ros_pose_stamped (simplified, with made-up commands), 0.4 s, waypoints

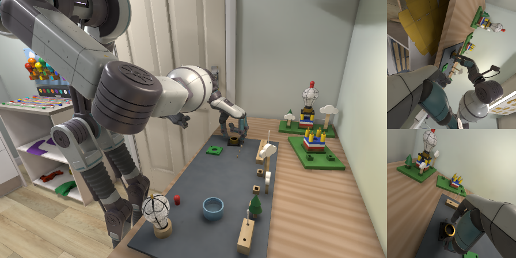R 577 78 45, 2 -1 -100, 95 -31 2, 29, tips 22 24 153, 22 92 155, 9 54 93. L 318 127 145, 30 -72 62, -69 29 66, 119, tips 21 14 152, 30 -130 154, 6 -130 154. Base. Camera 632 -689 415, -26 88 -40, 96 25 -7
right_pose: {position: {x: 0.5766, y: 0.0785, z: 0.0445}, orientation: {x: 0.808, y: 0.589, z: 0.004, w: 0.010}}
right_gripper: {position: 0.0292}
right_thumb: {thumb_x: 0.0217, thumb_y: 0.0238, thumb_z: 0.1531}
right_index: {index_x: 0.0220, index_y: 0.0924, index_z: 0.1547}
right_middle: {middle_x: 0.0086, middle_y: 0.0543, middle_z: 0.0928}
left_pose: {position: {x: 0.3184, y: 0.1271, z: 0.1455}, orientation: {x: 0.432, y: -0.037, z: 0.411, w: 0.802}}
left_gripper: {position: 0.1190}
left_thumb: {thumb_x: 0.0215, thumb_y: 0.0137, thumb_z: 0.1519}
left_index: {index_x: 0.0299, index_y: -0.1296, index_z: 0.1536}
left_middle: {middle_x: 0.0058, middle_y: -0.1301, middle_z: 0.1545}
base: {forward: 0.0000, left: 0.0000, turn_left: 0.000}

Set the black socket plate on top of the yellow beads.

right_pose: {position: {x: 0.5767, y: 0.0787, z: 0.0355}, orientation: {x: 0.808, y: 0.589, z: 0.005, w: 0.010}}
right_gripper: {position: 0.0293}
right_thumb: {thumb_x: 0.0217, thumb_y: 0.0237, thumb_z: 0.1532}
right_index: {index_x: 0.0222, index_y: 0.0924, index_z: 0.1547}
right_middle: {middle_x: 0.0086, middle_y: 0.0545, middle_z: 0.0925}
left_pose: {position: {x: 0.3186, y: 0.1272, z: 0.1459}, orientation: {x: 0.432, y: -0.037, z: 0.411, w: 0.802}}
left_thumb: {thumb_x: 0.0215, thumb_y: 0.0135, thumb_z: 0.1519}
base: {forward: 0.0002, left: 0.0000, turn_left: 0.000}
